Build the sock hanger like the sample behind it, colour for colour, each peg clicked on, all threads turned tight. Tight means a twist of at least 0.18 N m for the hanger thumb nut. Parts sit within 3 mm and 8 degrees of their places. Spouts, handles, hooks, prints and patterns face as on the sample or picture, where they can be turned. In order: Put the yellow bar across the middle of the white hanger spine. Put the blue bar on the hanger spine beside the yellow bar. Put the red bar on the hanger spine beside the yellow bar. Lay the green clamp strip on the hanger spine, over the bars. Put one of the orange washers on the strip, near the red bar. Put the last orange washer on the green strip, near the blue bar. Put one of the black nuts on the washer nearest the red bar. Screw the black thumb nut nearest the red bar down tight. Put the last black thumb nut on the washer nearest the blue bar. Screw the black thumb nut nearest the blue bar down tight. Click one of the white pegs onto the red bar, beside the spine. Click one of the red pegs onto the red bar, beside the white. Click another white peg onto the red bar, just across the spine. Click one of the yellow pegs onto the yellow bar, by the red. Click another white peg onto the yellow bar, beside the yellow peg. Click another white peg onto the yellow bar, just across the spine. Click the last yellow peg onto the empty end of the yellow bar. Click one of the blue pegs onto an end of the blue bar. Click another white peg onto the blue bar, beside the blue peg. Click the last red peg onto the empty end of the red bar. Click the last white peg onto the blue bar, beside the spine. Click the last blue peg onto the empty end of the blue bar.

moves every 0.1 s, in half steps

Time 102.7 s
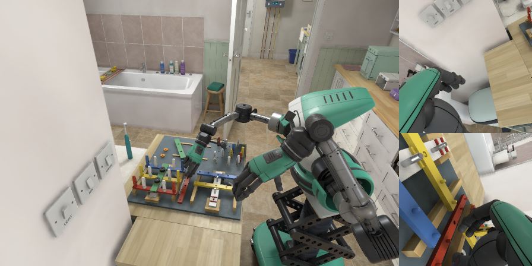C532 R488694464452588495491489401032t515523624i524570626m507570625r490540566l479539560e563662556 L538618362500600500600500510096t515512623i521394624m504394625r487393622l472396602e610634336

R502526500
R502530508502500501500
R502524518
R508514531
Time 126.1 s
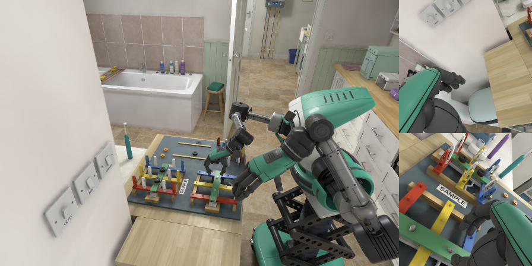C532 R518684457498600496402499520037t516522624i524574625m506573625r490540565l479539559e554650538 L538618362500600500600500510096t515512623i521394624m504394625r487393622l472396602e610634336

R445434545501500498500t500506499i500497500m500497499
R429448555t500498500i500499500m500499500r500500501
R422462559502500500500
R419474562m500501501e512492522
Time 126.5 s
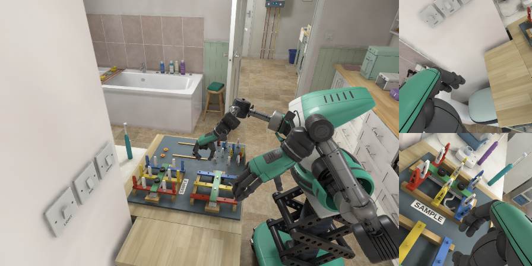C532 R504673467500600497402500520032t515524624i524571625m506571625r490540566l479539559e556647543 L538618362500600500600500510096t515512623i521394624m504394625r487393622l472396602e610634336

R417484564502500501500
R415492565
R415496565502500501500
R417502564
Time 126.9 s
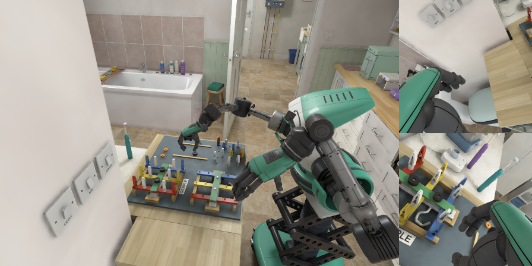C532 R486671481500600498402500520034t515523624i524571625m506571626r490540566l479539559e557647545 L538618362500600500600500510096t515512623i521394624m504394625r487393622l472396602e610634336

R417506562502500500500
R419510562
R422516559e495500489
R425524556502500501500
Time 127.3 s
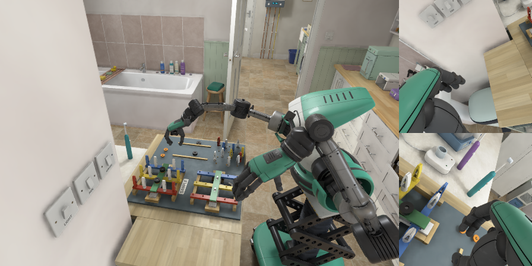C532 R469673494501600499402501520034t515523624i524571625m506572626r490540566l479539559e556648543 L538618362500600500600500510096t515512623i521394624m504394625r487393622l472396602e610634336

R431532553
R437546545
R446558538
R458564529502498501500
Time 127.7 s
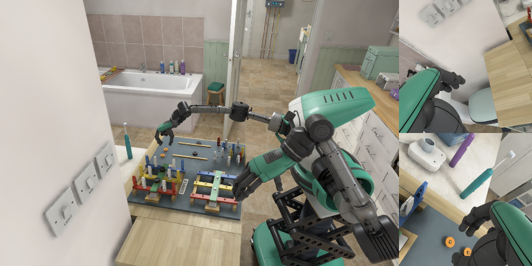C532 R456680504501600500402501520034t515523624i524571625m506572626r490540566l479539559e553652538 L538618362500600500600500510096t515512623i521394624m504394625r487393622l472396602e610634336

R470570520
R483566513500500502500
R493552506
R498532500
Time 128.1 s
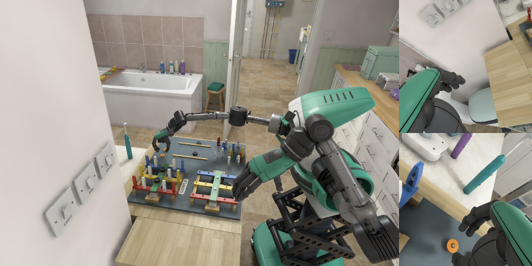C532 R450695508501600501402500519034t515523624i524571625m506572626r490540566l479539559e552658537 L538618362500600500600500510096t515512623i521394624m504394625r487393622l472396602e610634336

hold
hold
hold
hold
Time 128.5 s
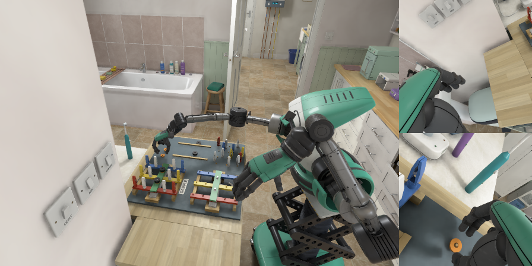C532 R450697508500600501402500519034t515523624i524571625m506572626r490540566l479539559e552658537 L538618362500600500600500510096t515512623i521394624m504394625r487393622l472396602e610634336

R500510502
R500522502t500502500i500498500m500497499
R500526500t500504500i500496500m500495500
R500520500m500495500
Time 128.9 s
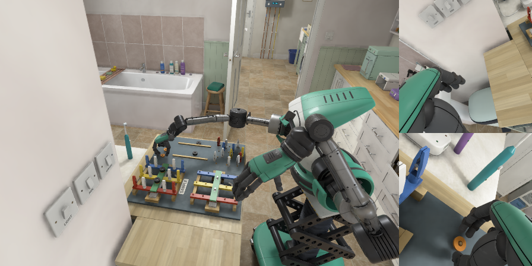C532 R450701508500600500402500519028t515525624i524569625m506568625r490540566l479539559e552660538 L538618362500600500600500510096t515512623i521394624m504394625r487393622l472396602e610634336

R500510500t500504500i500496500m500495500
Rt500503500i500496500m500495500
Rt500503500i500496500m500495500
Rt500503500i500496500m500495500
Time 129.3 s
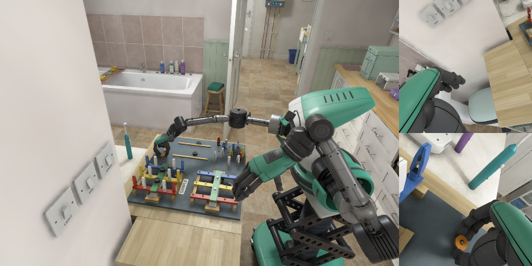C532 R450702508500600500402500519020t515528624i524564625m506563626r490540566l479539559e552661538 L538618362500600500600500510096t515512623i521394624m504394625r487393622l472396602e610634336

Rt500504500i500496500m500495500
Rt499499500i500496500m500500499
Rt500501500i499500500m500498499
Rt500508498i499498499m500496498r500500499
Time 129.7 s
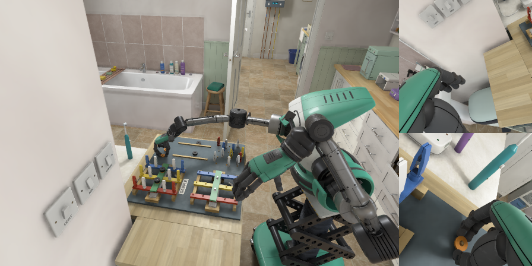C532 R450702508500600500402500519019t515528625i523562625m506561625r490540566l479539559e552661538 L538618362500600500600500510096t515512623i521394624m504394625r487393622l472396602e610634336

Rt501515496i499496498m500493498r500500497l501500497
R500492500
R500484500t501512497i500495499r500500497
R502468500m499493497r500500497l501500497e500480498
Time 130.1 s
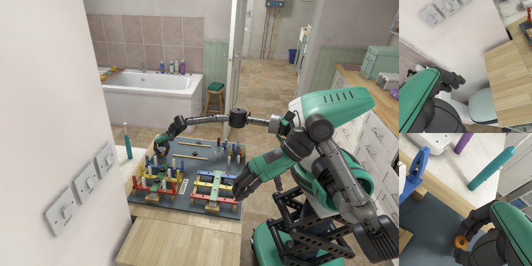C532 R450700508500600500402500519016t516530624i524562625m507561626r490540563l479539556e552660538 L538618362500600500600500510096t515512623i521394624m504394625r487393622l472396602e610634336

R503454497e500474498
R510432489r500500497e499468496
R521422476r500500497l500500498
R539420459
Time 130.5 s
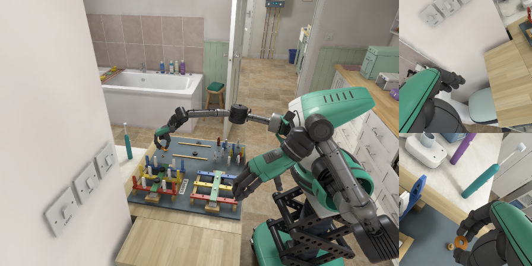C532 R452687506500600500402500519016t516530624i524562625m506561625r491540560l480539554e553654537 L538618362500600500600500510096t515512623i521394624m504394625r487393622l472396602e610634336

R554434445
R563450432t501512496i499494498r499501498l500501499
R568466425t501514496i498493498m500492497
R571482422t501516495e503486503
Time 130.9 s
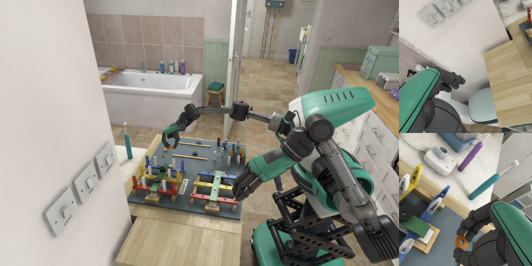C532 R467676490499600501402499519016t516530624i524562625m506560625r490541557l479540552e554650540 L538618362500600500600500510096t515512623i521394624m504394625r487393622l472396602e610634336

R575490421i498492497m500491496r500501499l500501499e502486500
R575496421i499492497
R575498419r500501499l500501499
R575502419
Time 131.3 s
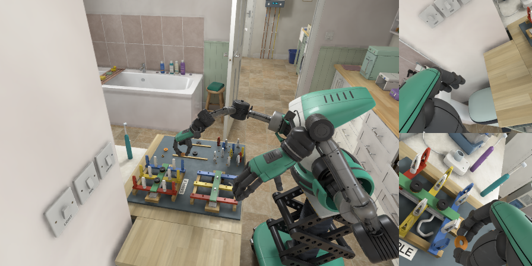C532 R483675473499600501402499519016t516530624i524561625m506560625r490541557l478541551e554648539 L538618362500600500600500510096t515512623i521394624m504394625r487393622l472396602e610634336

R573500420
R573500420r500502499l500501500e492488469
R575500419
R573500422
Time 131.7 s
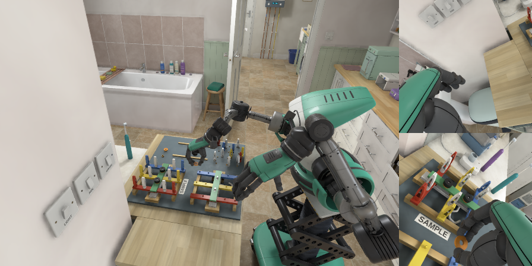C532 R499675456500600501402499519016t516530624i524561625m506560625r490543556l478542551e552646532 L538618362500600500600500510096t515512623i521394624m504394625r487393622l472396602e610634336

R571504422
R568512425
R565522430t501515496i499494498m499492497e492498451
R556538443t501516495i499493498e494504458
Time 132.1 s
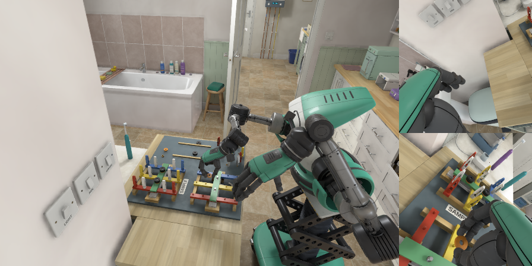C532 R513679441500600501402500519016t516530624i524561625m506560625r490543556l478542551e550646521 L538618362500600500600500510096t515512623i521394624m504394625r487393622l472396602e610634336

R543550456t501514496i499494498m500493497
R525550475t500512497m500494498
R510540489t500511497i499495499
R501522498
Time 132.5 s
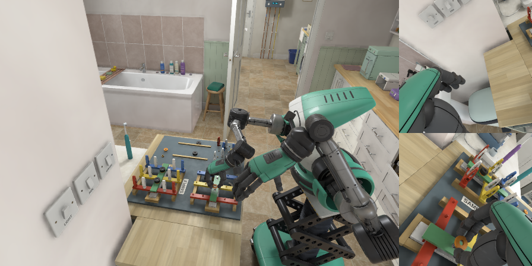C532 R518688436500600501402500519016t515530624i524562625m506561626r490543556l478542551e549650516 L538618362500600500600500510096t515512623i521394624m504394625r487393622l472396602e610634336

hold
hold
hold
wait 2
R502502500500500502500
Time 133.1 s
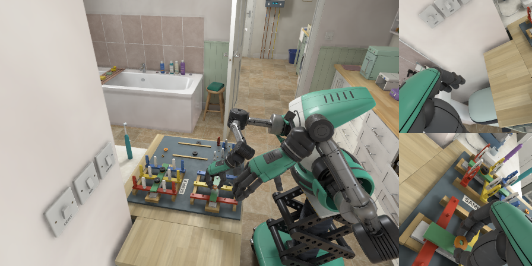C532 R518689436500600501402500519016t515530624i524562625m506561626r490543556l478542551e549650516 L538618362500600500600500510096t515512623i521394624m504394625r487393622l472396602e610634336

R502504500503500503500
R502508500
R502508500500500502500
R502510501
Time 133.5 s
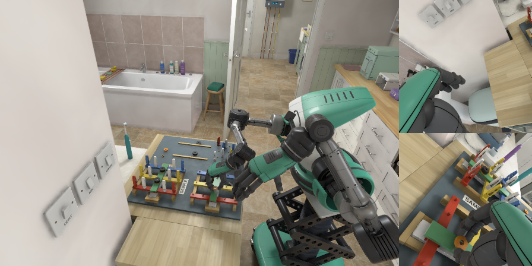C532 R518690436498600502402498519016t515530624i524562625m506561626r490543556l478542551e548651516 L538618362500600500600500510096t515512623i521394624m504394625r487393622l472396602e610634336

R500510502
R500512500
R500510500
hold
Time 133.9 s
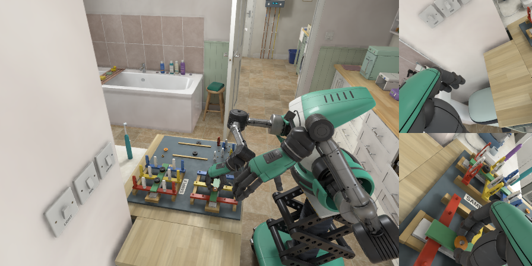C532 R518692436498600502402498519016t515530624i524561625m506560625r490543556l478542551e548652516 L538618362500600500600500510096t515512623i521394624m504394625r487393622l472396602e610634336

R502506500t501513497i499494498
Rt502515495i498493497m500493497
R500500500t502517495i498492497m500492497
hold
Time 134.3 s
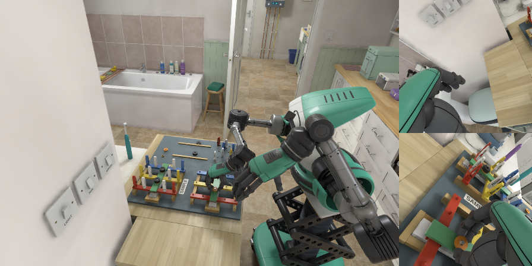C532 R518692436498600502402498519016t516530624i523561625m506560625r490543556l478542551e548652516 L538618362500600500600500510096t515512623i521394624m504394625r487393622l472396602e610634336

Rt501517495
hold
hold
hold
Rt500511497i499495498m500495498
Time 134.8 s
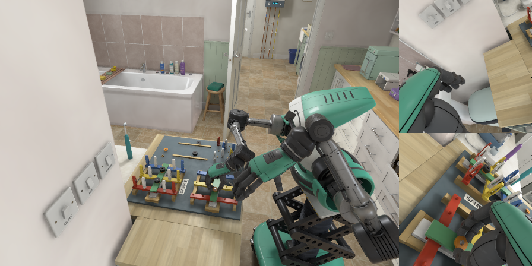C532 R518692436498600502402498519016t516530624i523561625m506560625r490543556l478542551e548652516 L538618362500600500600500510096t515512623i521394624m504394625r487393622l472396602e610634336

R502500500t500503500i500499500m500499500
Rt500499500i500501500m500501500
Rt500499500i500502500m500502500
Rt500499500i500502500m500502500
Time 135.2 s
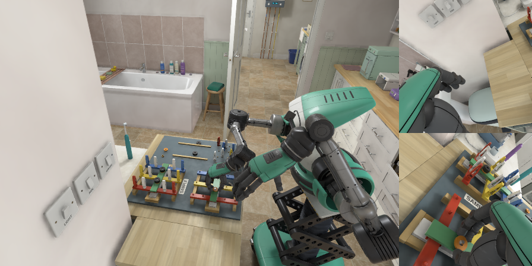C532 R518692436498600502402498519019t516528625i523563625m506561625r490543556l478542551e548652516 L538618362500600500600500510096t515512623i521394624m504394625r487393622l472396602e610634336

Rt500498500i500503500m500503500
Rt500493499i500507500m500510500r500499502l500499501
Ri500507500m500513500r500496504l501497503
Rt499496500m500510500r500499505l500499504
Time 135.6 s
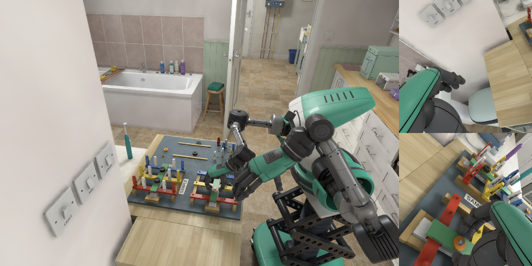C532 R518692436498600502402498519029t516524624i523568625m506567625r490543557l478541551e548652516 L538618362500600500600500510096t515512623i521394624m504394625r487393622l472396602e610634336

Rm500503500r500499503l500499503
R500492502i500501500m500499500r500501505l500501504
R499476504m500498500l501499504
R492456510t500501500m500498500r500500502l501500502e504472509
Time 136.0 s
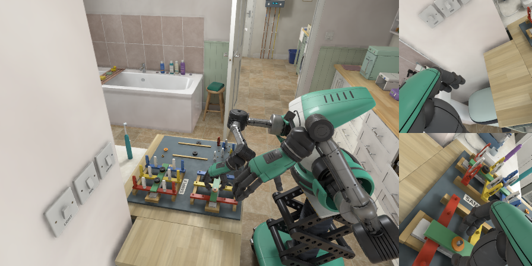C532 R518690436498600502402498519036t515521624i523571625m506573625r490541563l478540557e548651516 L538618362500600500600500510096t515512623i521394624m504394625r487393622l472396602e610634336

R480438526r500500502l500500502e508462523
R466432546l500500501e510468539
R453444566e511482553
R443462578r500499501e513492559
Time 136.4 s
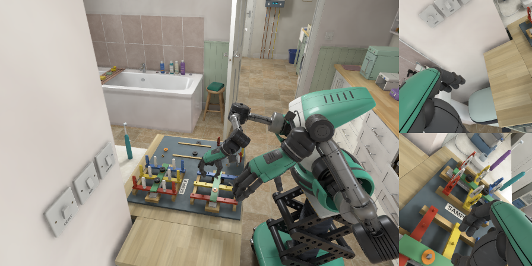C532 R511678445498600502402498519035t515522624i523572625m506571625r490541565l478540559e550645524 L538618362500600500600500510096t515512623i521394624m504394625r487393622l472396602e610634336

R439476584l501499501e513502561
R437490586500500500500e515506560
R435498586e516508556
R435498586500500500500
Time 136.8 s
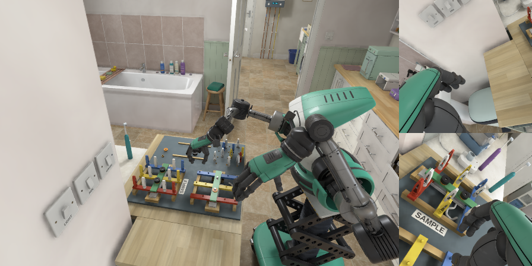C532 R497675463499600501402498519035t515522624i523572625m506571625r490540566l479539560e554645536 L538618362500600500600500510096t515512623i521394624m504394625r487393622l472396602e610634336

R437500586
R437500586
R437500586500500500500
R437498586e513504528
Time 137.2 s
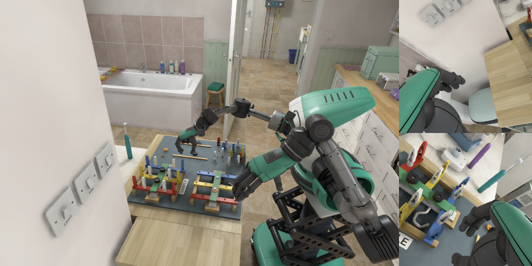C532 R483675482499600501402499519035t515522624i523572625m506571625r490540566l479539560e557648544 L538618362500600500600500510096t515512623i521394624m504394625r487393622l472396602e610634336

R437498586e512500522
R437502584498500500500
R438506582
R440512581
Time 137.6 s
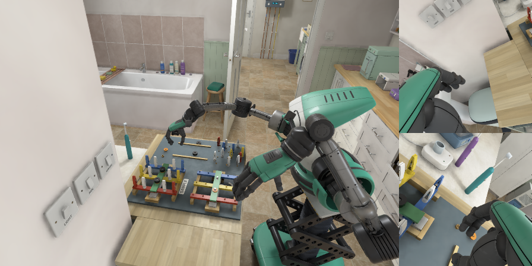C532 R470675500500600500402500518035t515522624i523572625m506571625r490540566l479539560e558649548 L538618362500600500600500510096t515512623i521394624m504394625r487393622l472396602e610634336

R443520578
R446530571
R452542564500502500500
R460554553
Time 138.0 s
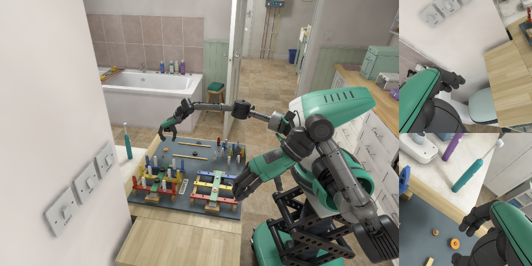C532 R459680514500600500402500519035t515522624i523572625m506571625r490540566l479539560e557652547 L538618362500600500600500510096t515512623i521394624m504394625r487393622l472396602e610634336

R470564538e498520499
R481566523e499520502
R491554513
R497538505
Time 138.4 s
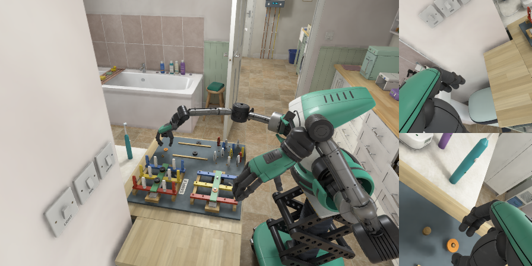C532 R453695522501600500402501519035t515522624i523572625m506571625r490540566l479539560e557657547 L538618362500600500600500510096t515512623i521394624m504394625r487393622l472396602e610634336

R500516500
hold
hold
hold
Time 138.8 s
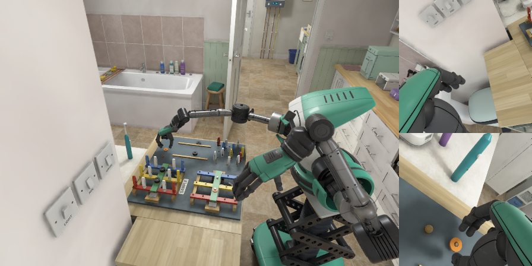C532 R453697522500600500402500519035t515522624i523572625m506571625r490540566l479539560e557658547 L538618362500600500600500510096t515512623i521394624m504394625r487393622l472396602e610634336

R500510500500498500500
R500522498t500503500i500498500m500498500
R500524500t500505500i500496500m500496500
R500518500502500500500t500505500m500496500
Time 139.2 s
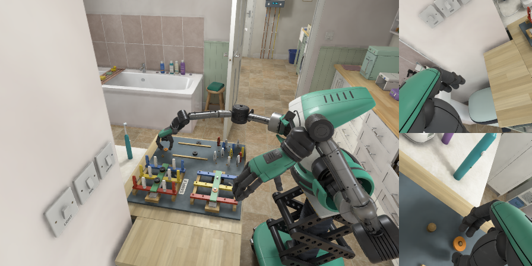C532 R453701521500600500402500518030t515524624i523570625m506570625r490540566l479539560e557660547 L538618362500600500600500510096t515512623i521394624m504394625r487393622l472396602e610634336

R500510500t500505500i500496500m500496500
R500504500t500505500i500496500m500496500
Rt500504500i500496500m500496500
Rt500504500i500496500m500496500
